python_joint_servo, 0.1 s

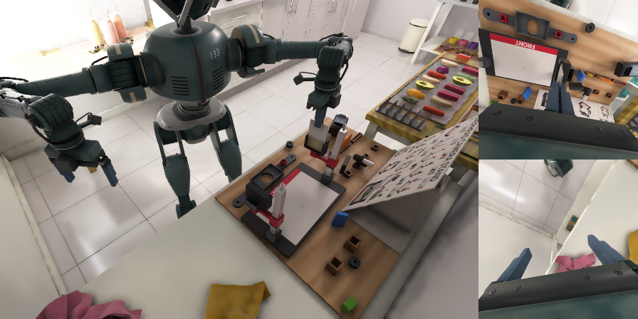R joints 117 82 -101 119 101 -102 67, 350 -371 1018, 1 0 -100, 50 87 0, 110. L joints 93 69 -74 117 96 -105 73, 390 310 1023, 5 3 -100, -40 92 1, 2. Torso joints 360. Base. Camera 912 -192 1544, -64 28 -71, 39 92 0
right.servo_j([2.044, 1.437, -1.762, 2.081, 1.756, -1.780, 1.177])
right.gripper.move(0.110)
left.servo_j([1.617, 1.199, -1.294, 2.047, 1.676, -1.839, 1.269])
left.gripper.move(0.002)
torso.move(0.360)
base.move(0.000, 0.000, 0.000)

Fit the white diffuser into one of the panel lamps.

left.servo_j([1.602, 1.209, -1.300, 2.056, 1.664, -1.823, 1.265])
left.gripper.move(0.005)
